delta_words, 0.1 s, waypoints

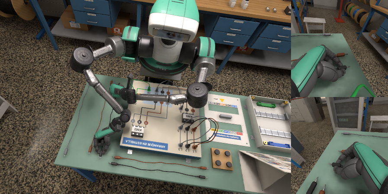R -157 862 231, -6 71 -70, -100 0 8, 1, tips 16 35 124, 16 58 125, 6 45 64, -10 41 57, -22 41 52. L -106 862 643, 9 69 71, 99 -1 -11, 0, tips 16 -36 125, 16 -58 125, 7 -45 64, -10 -41 57, -21 -41 52. Base. Camera 875, 6 83 55, 100 -7 0

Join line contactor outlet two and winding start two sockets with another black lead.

R right 0 close 1t500512496i502489497m500500500r500500500l500501499 L up 2 tipaway 0 close 1t500485495i502512496m500500499r500500500l500500500 B500500500
